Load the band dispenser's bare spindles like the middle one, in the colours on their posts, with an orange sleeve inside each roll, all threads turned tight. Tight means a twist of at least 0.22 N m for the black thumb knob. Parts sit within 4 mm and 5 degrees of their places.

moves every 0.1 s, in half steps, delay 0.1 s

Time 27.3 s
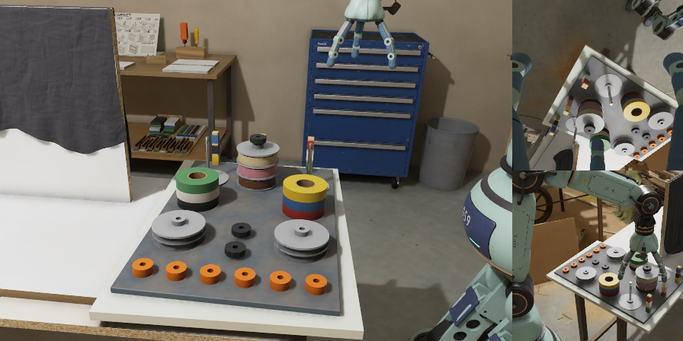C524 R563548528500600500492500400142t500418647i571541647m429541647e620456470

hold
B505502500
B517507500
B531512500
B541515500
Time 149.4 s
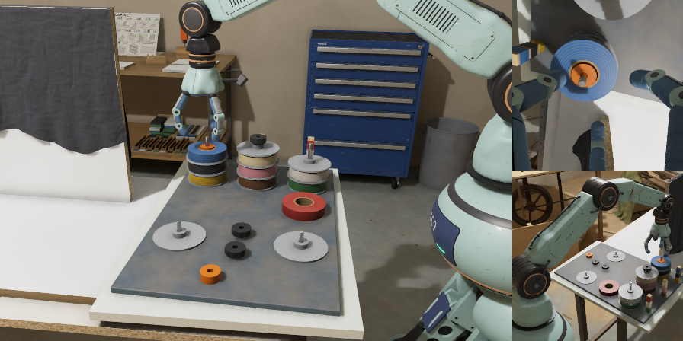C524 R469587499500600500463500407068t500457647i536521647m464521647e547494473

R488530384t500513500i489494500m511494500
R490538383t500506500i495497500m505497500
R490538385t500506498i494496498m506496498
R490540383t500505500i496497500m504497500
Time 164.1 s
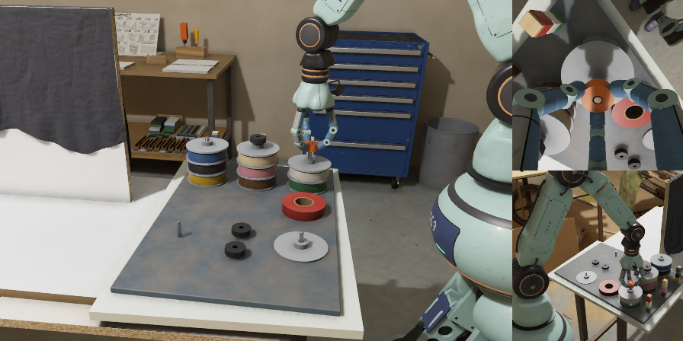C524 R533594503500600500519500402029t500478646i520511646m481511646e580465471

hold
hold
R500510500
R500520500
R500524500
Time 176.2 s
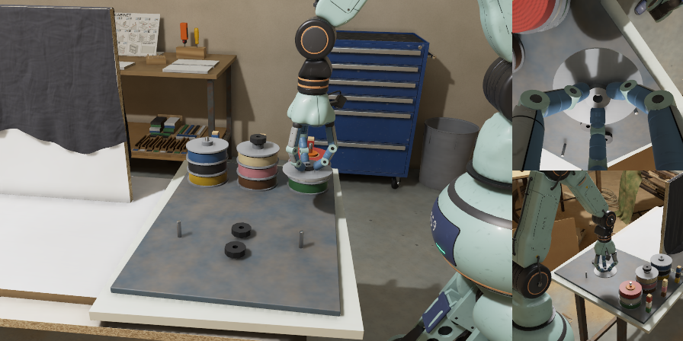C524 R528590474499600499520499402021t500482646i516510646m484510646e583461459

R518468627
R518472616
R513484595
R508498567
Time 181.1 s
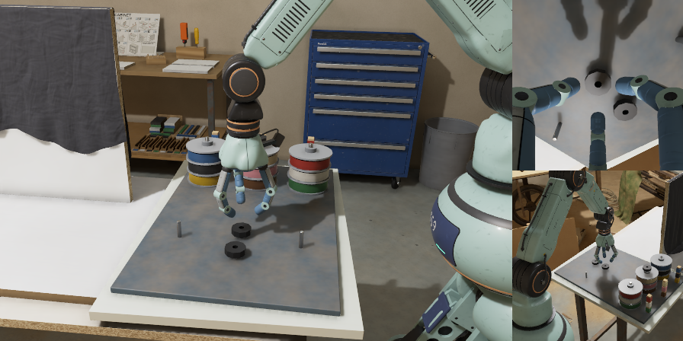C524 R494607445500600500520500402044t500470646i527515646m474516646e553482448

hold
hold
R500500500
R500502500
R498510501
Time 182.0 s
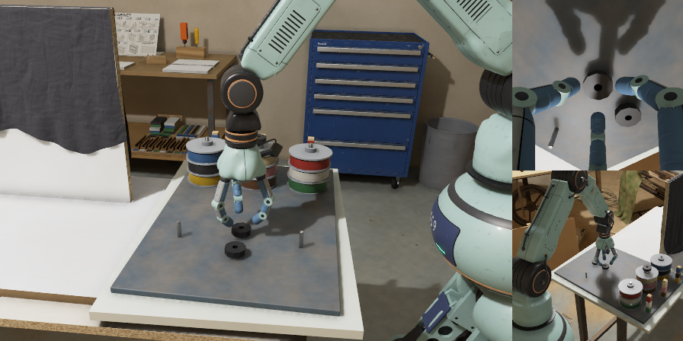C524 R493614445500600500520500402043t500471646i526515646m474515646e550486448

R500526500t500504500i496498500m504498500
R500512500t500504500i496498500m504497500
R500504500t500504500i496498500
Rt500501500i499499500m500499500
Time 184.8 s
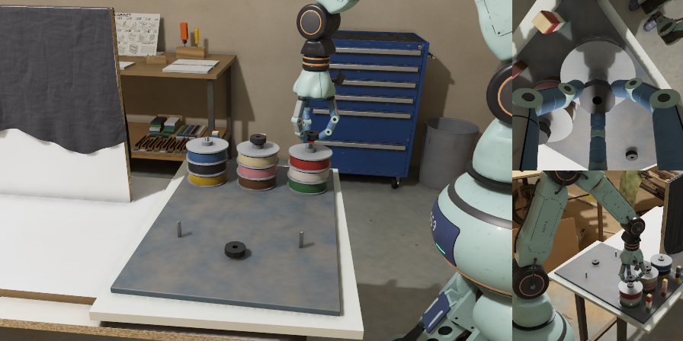C524 R533587503500600500520500402032t500475646i521512646m479512646e583463469

hold
R502504499
R502508499
R500510500
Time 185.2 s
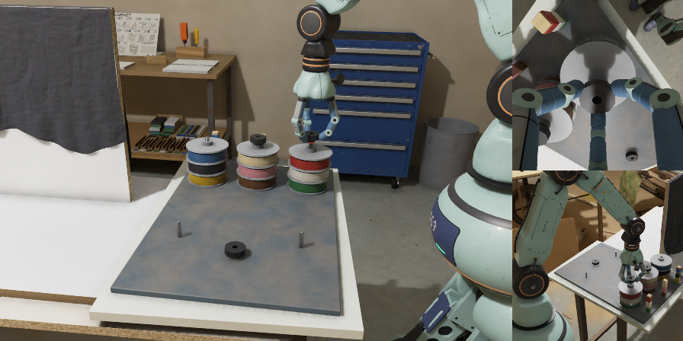C524 R533588503500600500520500402032t500475646i522512646m480513646e583463469

R500510500
R500510500
R500510500
Ri488492495m510492495
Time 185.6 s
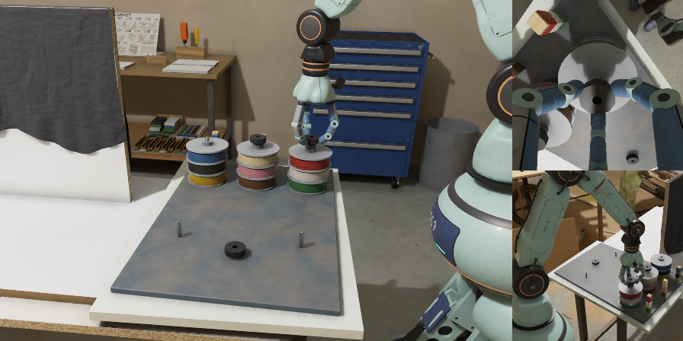C524 R533590503500600500520500402032t500476646i521512646m480513646e582464470

R500500500
R500500500
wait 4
R501500502500550500500
R501500502500598500500
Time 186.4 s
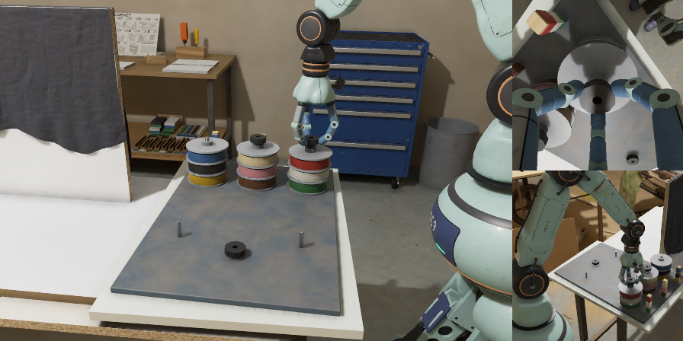C524 R533590503500600500496500400032t500476646i521512646m479513646e582464470

R501500502500616500500
R503500501500618500500
R503500501500618500500
R503500501500618500500
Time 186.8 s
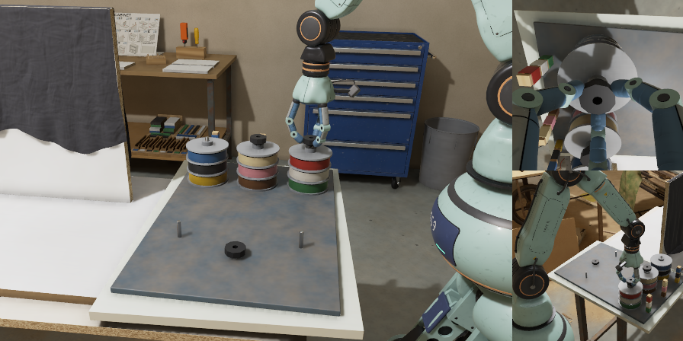C524 R533590503500600500427500431033t500476646i521512646m479513646e582464470

R503500501500618500500
R503500501499618498500
R504500501499618498500
R504500501500616500500
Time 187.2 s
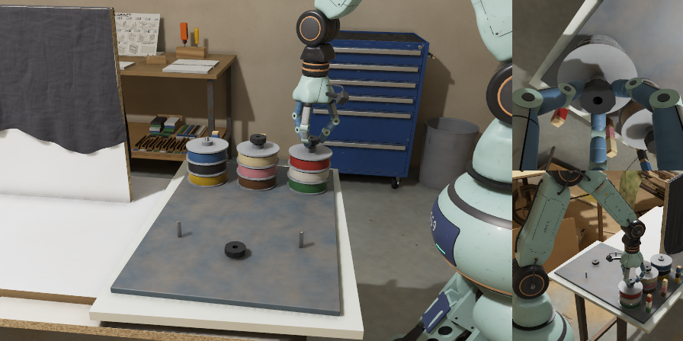C524 R533590503500600500401500512033t500476646i521512646m479513646e582464470

R504500501500616500500i488492494m510490495
R504500499500620500500
R504500499502618499500
R504500499502616499500
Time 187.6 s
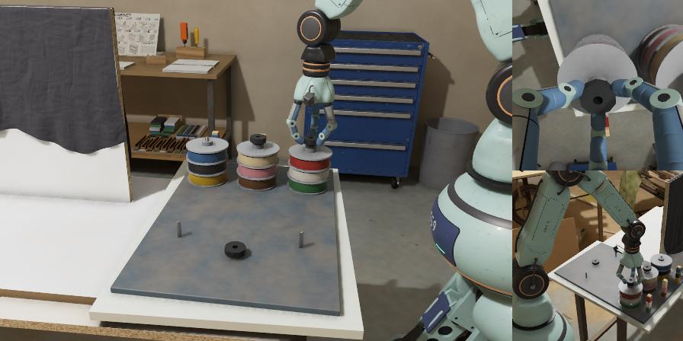C524 R533591503500600500446500584033t500476646i522512646m480513646e582464470

R503500497500616500500
R503500497500618500500
R503500497499618498500
R503500497499618498500
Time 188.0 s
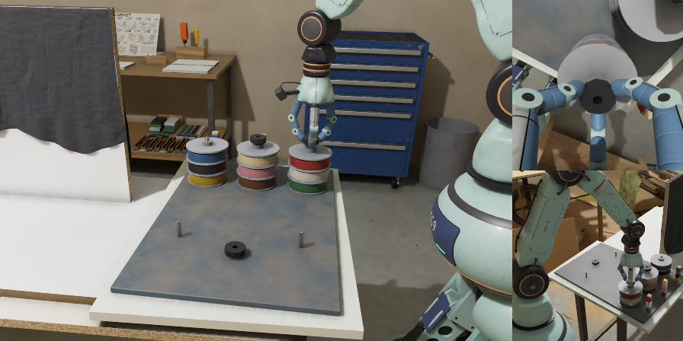C524 R533591503500600500540500592032t500476646i522512646m480513646e582464470

R501500497500618500500
R501500497500618500500
R501500497500616500500
R499500498502618499500
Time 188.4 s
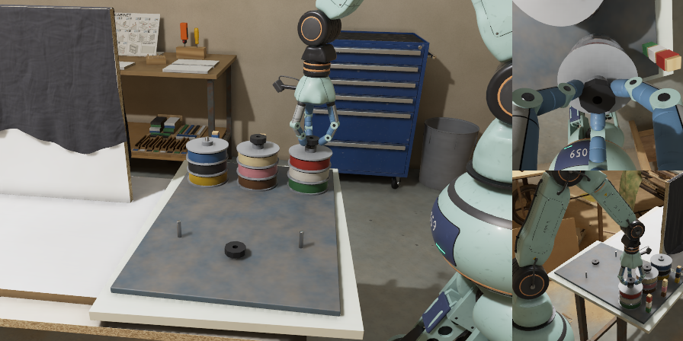C524 R533591503500600500592501538032t500475646i522512646m480512646e582464470

R499500498501618497500
R499500498499610498500t500508497i491495496m507493496
R499500498500572500500t500503499i497498499m503498499
R500500500500532500500t500499500i501500500m499501500
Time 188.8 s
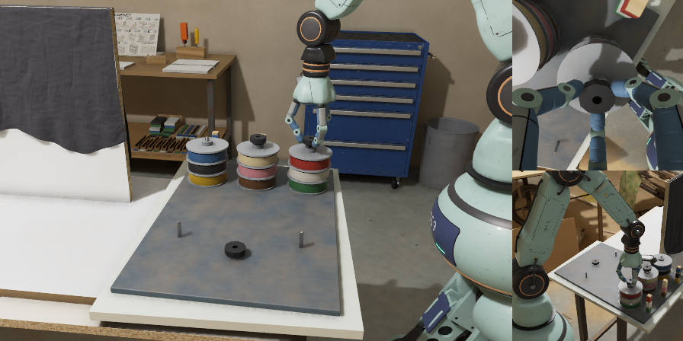C524 R533591502500600500593500464034t500474646i522512646m479513646e582464470

Rt500497500i503502500m497502500
hold
hold
Rm498500500
R500500500500492500500t500499500m498500500
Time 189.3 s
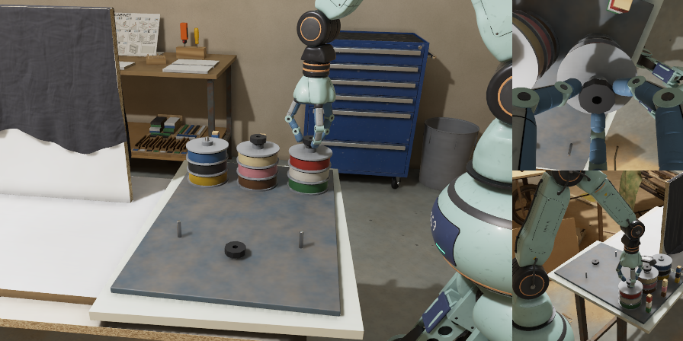C524 R533591502500600500593500462039t500472646i525514646m477514646e582464470

R498500501500450500500i501501500
R498500501500406500500m499501500
R498500501500386500500
R499500503500382500500
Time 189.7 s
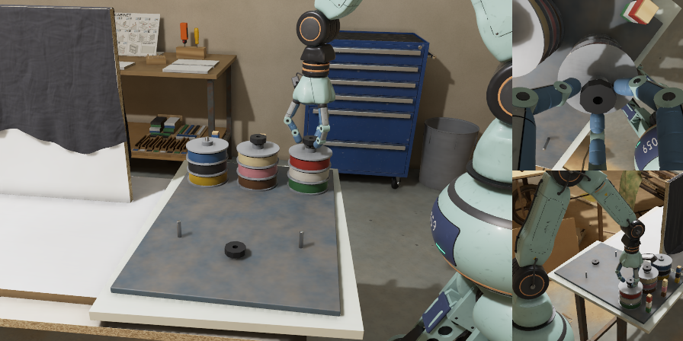C524 R533591502500600500600500508042t500471646i525514646m475514646e582464470

R501500502498380501500
R500500500498380501500
R500500500499380503500
R500500500499378503500
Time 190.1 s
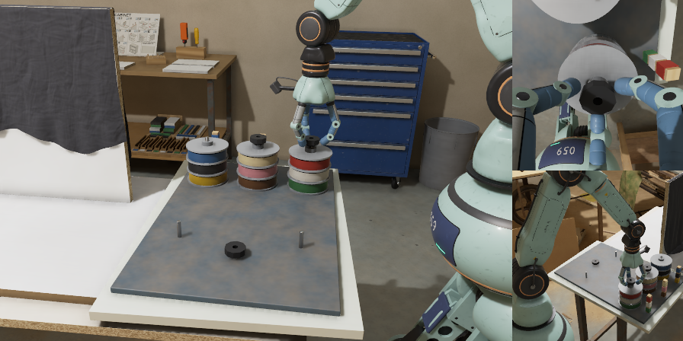C524 R533591503500600500557500582042t500471646i526514646m475515646e582464470

R500500500500378500500
R500500500500380500500
R500500500500380500500
R500500500500382500500
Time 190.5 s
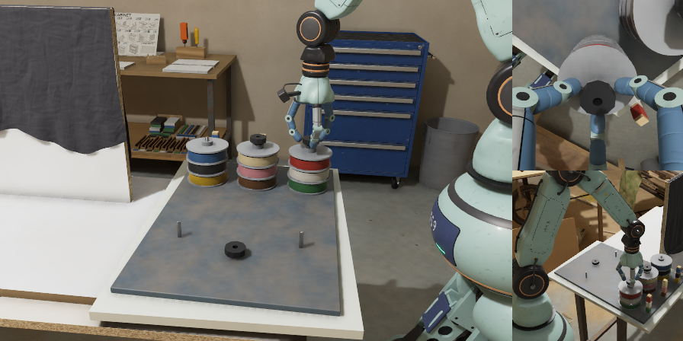C524 R533591503500600500470500595042t500471646i526514646m475515646e582464470

R500500500500382500500
R500500500500380500500
R500500500500382500500
R500500500498380501500
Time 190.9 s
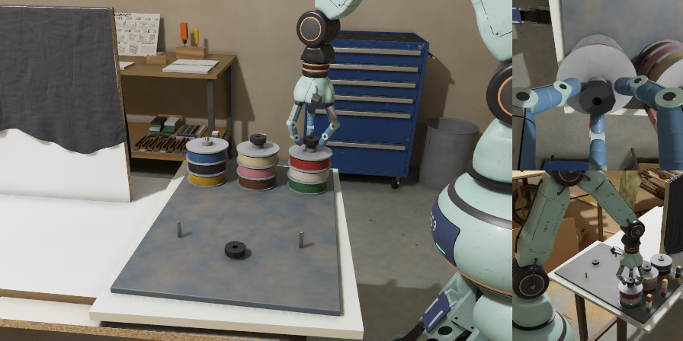C524 R533591503500600500407500536042t500471646i526514646m475515646e582464470

R500500500499380498500
R500500500500380500500
R500500500500378500500
R500500500500382500500
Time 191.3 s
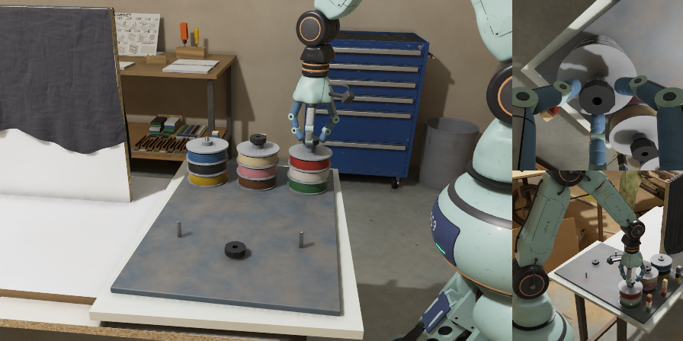C524 R533591503500600500414500449042t500471646i526514646m475515646e582464470

R500500500500382500500
R500500500498378501500
R500500500498380501500
R500500500500380500500
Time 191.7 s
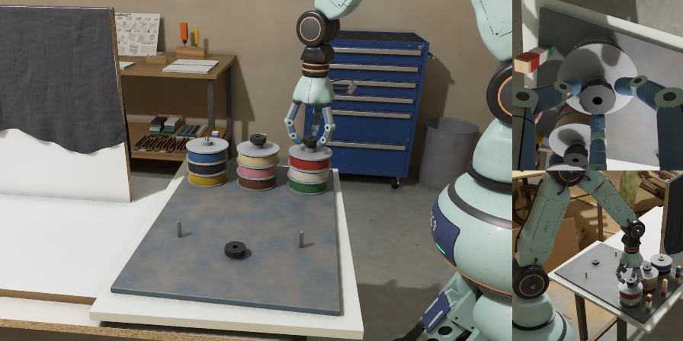C524 R533591503500600499495499400042t500471646i526514646m475515646e582464470

R500500500500378500500
R500500500500388500500t500504500i496498500m503498500
R500500500501426502500
R500500500501468502500t500504500m503498500
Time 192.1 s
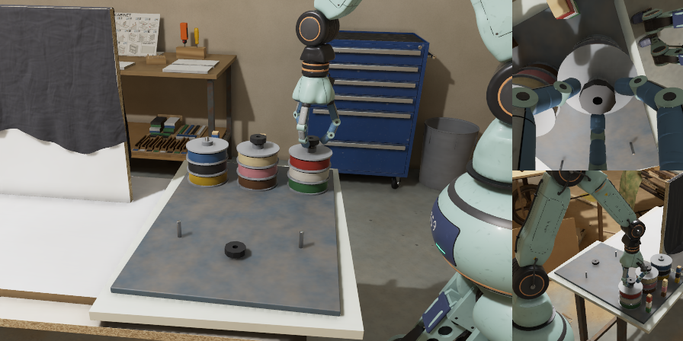C524 R533591503500600500563500422039t500473646i524514646m476514646e582464470

R500500500500492500500t500499500i501500500m503498500
Rt500499500m503498500
Rm504498500
Rt500504499i495497499m503498499
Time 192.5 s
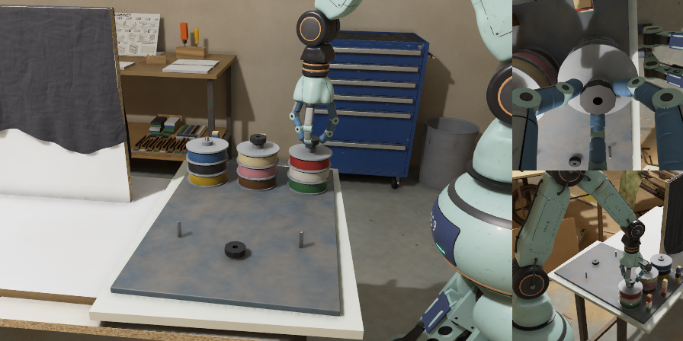C524 R533591503500600500568500427037t500473647i524514646m479512647e582464470

R500500500500508500500t500506499i492496498m505497498
R501500502500550500500i493496498
R500500500500594500500t500506498i492496497m506496497
R500500500500616500500t500507497i491496497m508495496
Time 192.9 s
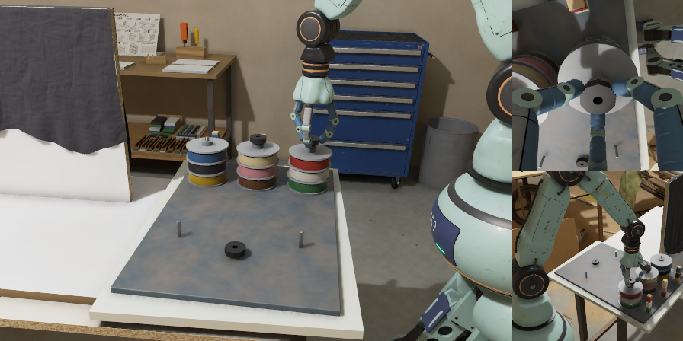C524 R533591503500600500538500408034t500475647i523513646m479512646e582464470

R500500500500620500500t500508497i490495496m509494496
R500500500500620500500i488495495m510493495
R500500500500618500500t500509496i487494494m511492494
R500500500499620498500t500510496i486494494m512492494
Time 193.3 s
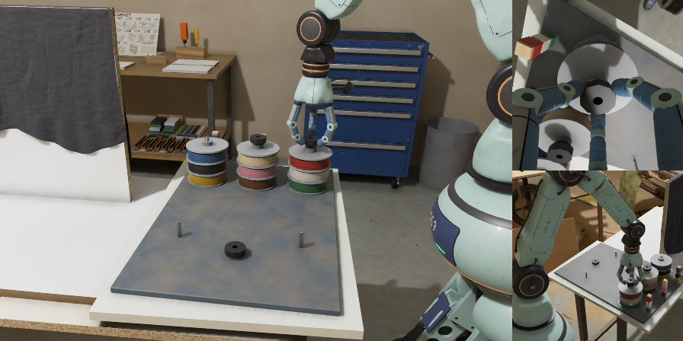C524 R533591503499600500452500412033t500475646i522512646m480512646e582464470

R500500500499622498500
R500500500502622499500
R502500499502620499500
R502500499500620500500
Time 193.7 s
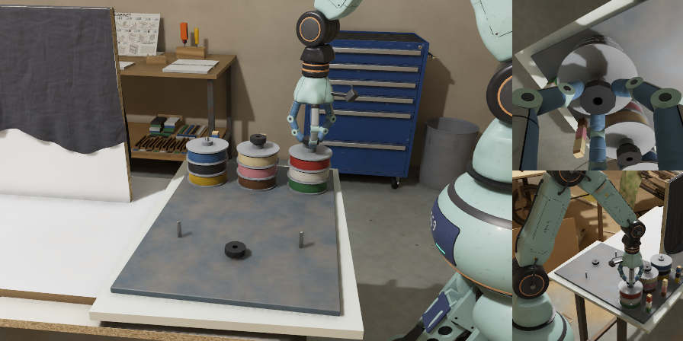C524 R533591503500600500404500472033t500475646i522512646m480512646e582464470

R500500500500620500500
R500500500500620500500
R500500500500620500500
R502500499500620500500
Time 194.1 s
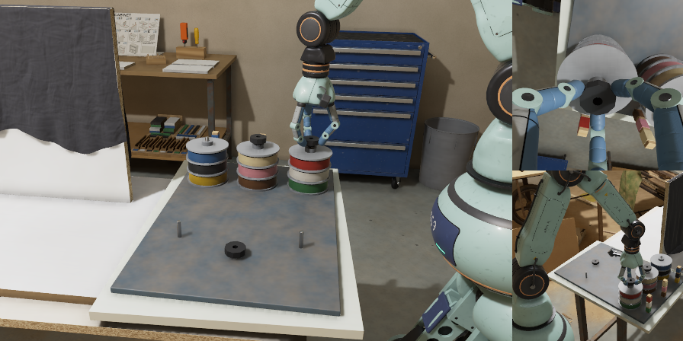C524 R533591503500600500418500557033t500475646i522512646m480512646e581464470

R502500499500622500500
R500500500500620500500
R500500500500618500500
R500500500500622500500
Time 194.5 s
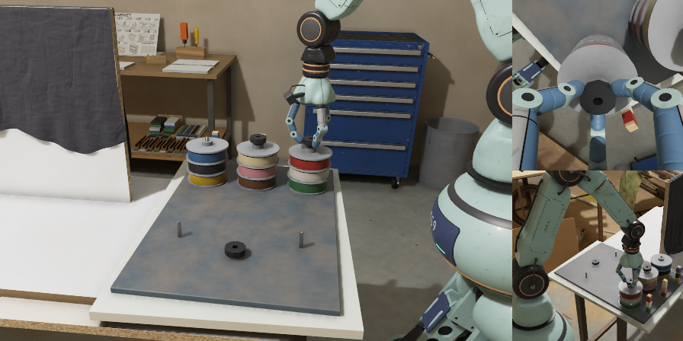C524 R533591503500600500504500600033t500475646i522512646m480512646e582464470

R500500500500622500500i487495495
R500500500501620497500
R499500498501620497500
R500500500500622500500
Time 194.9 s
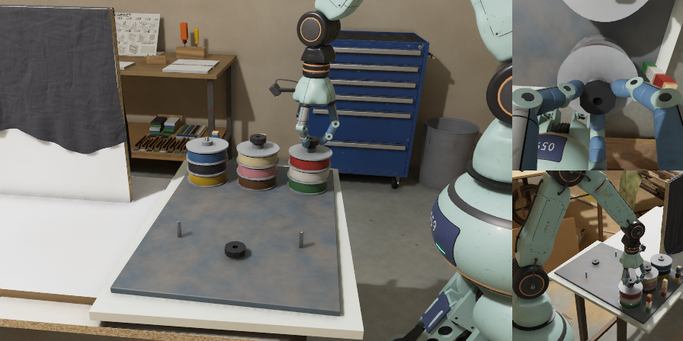C524 R533591503500600500574500568033t500475646i522513646m480512646e581464470

R500500500501620502500
R500500500502618499500
R500500500501612497500t500507497i490496496m509494496
R500500500500572500500t500502499i496499499m503498499
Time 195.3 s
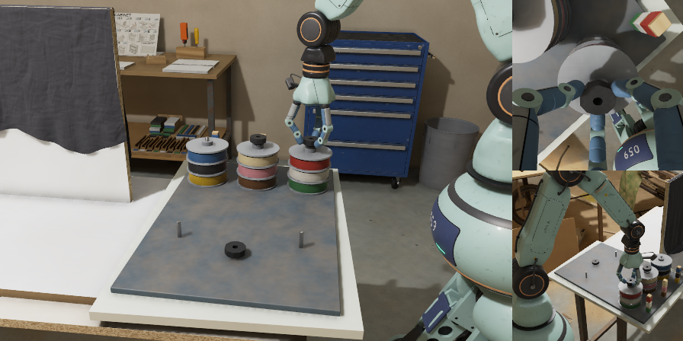C524 R533591503500600500597500476033t500475646i522513646m479512646e581464470

R500500500500532500500t500499500i501500500m499500500
R500500500500510500500t500497500i503501500m497501500
Rm498501500
R500500500
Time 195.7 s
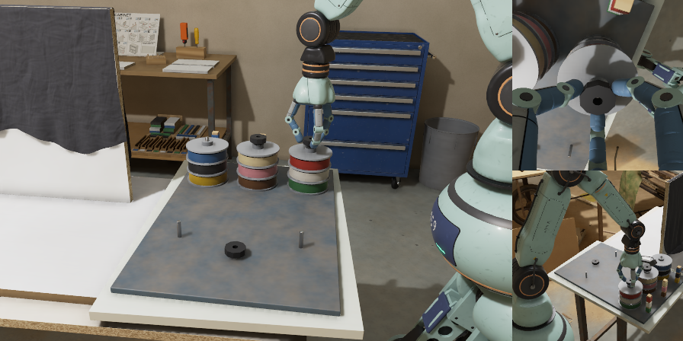C524 R533591503500600500593500462037t500473646i524513646m477513646e581464470

Rt500499500i500501500m499501500
R500500500500492500500t500499500m498501500
R500500500500450500500
R500500500500406500500i501501500
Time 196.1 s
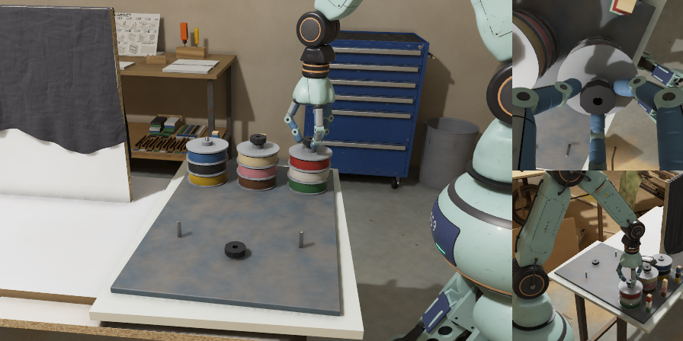C524 R533591503500600500599500486041t500471646i525514646m475514646e581464470

R500500500500384500500t500499501i501500501
R500500500498380501500
R500500500498380501500
R500500500500380500500
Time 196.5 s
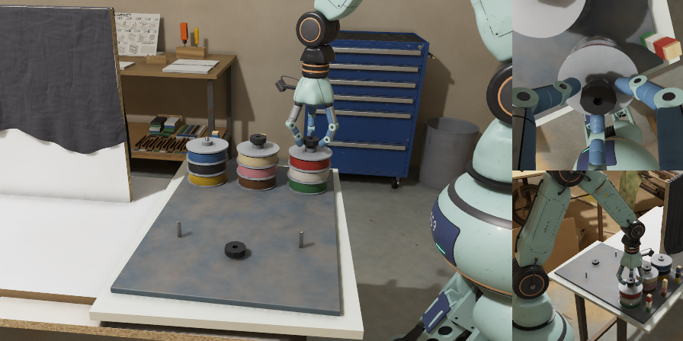C524 R533591503500600500580500560042t500471647i526514647m475514646e581464470

R500500500500380500500
R500500500498380501500
R500500500498380501500
R500500500500380500500
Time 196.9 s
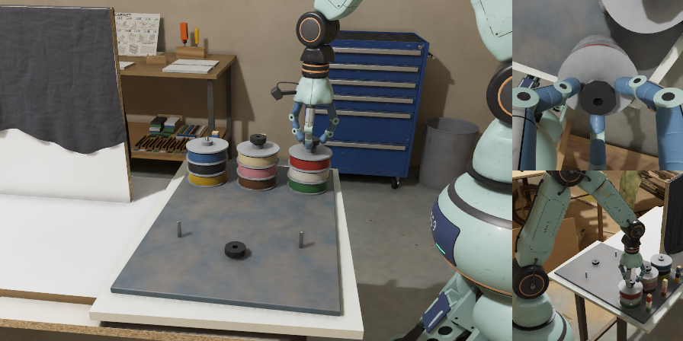C524 R533591503500600500503500600042t500471647i526514647m475514646e581464470

R500500500500380500500
R500500500498380501500
R500500500498378501500
R500500500500380500500
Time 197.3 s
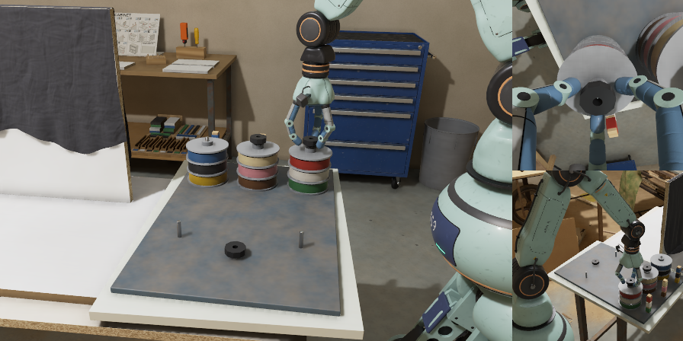C524 R533591503500600500424500564042t500471647i526514647m475514646e581464470

R500500500500382500500
R500500500500382500500
R500500500498380501500
R500500500498380501500
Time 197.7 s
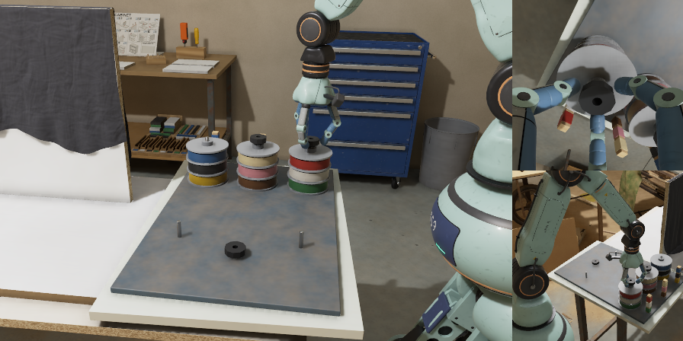C524 R533591503500600500402500482042t500471647i526514647m475514646e581464470

R500500500500380500500
R500500500500380500500
R500500500500380500500
R500500500500382500500
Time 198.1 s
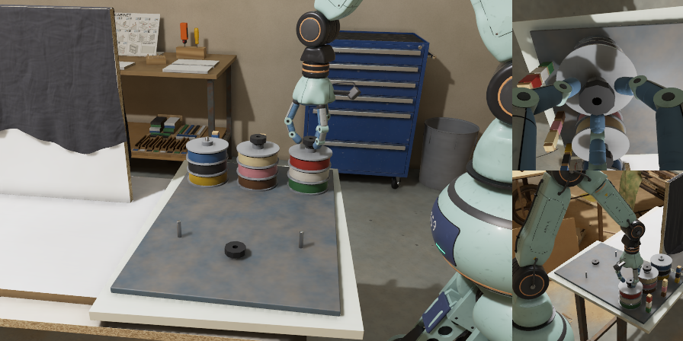C524 R533591503500600500453500412042t500471647i526514647m475514646e581464470

R500500500500380500500
R500500500500378500500
R500500500498378501500
R500500500498388501500t500506500i495498500m504498501
